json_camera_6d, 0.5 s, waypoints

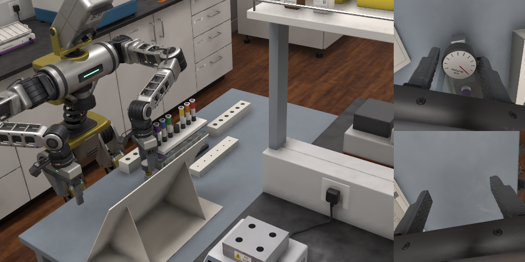R -387 196 1587, 6 86 51, -79 -27 55, 80. L -169 112 1781, 7 86 51, -50 -42 76, 53. Base. Camera 1071, -7 -86 -51
{"right": {"position": [-0.387, 0.196, 1.587], "rotation": [-0.608, 0.439, -0.662, -0.791, -0.268, 0.549], "gripper": 0.080}, "left": {"position": [-0.169, 0.112, 1.781], "rotation": [-0.866, 0.304, -0.397, -0.496, -0.416, 0.762], "gripper": 0.053}, "base": [0.000, 0.000, 0.000]}

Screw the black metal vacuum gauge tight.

{"right": {"position": [-0.387, 0.197, 1.587], "rotation": [-0.608, 0.438, -0.662, -0.791, -0.269, 0.549], "gripper": 0.081}, "left": {"position": [-0.169, 0.112, 1.781], "rotation": [0.042, 0.508, -0.861, -0.997, 0.076, -0.004], "gripper": 0.049}, "base": [0.000, 0.000, 0.000]}
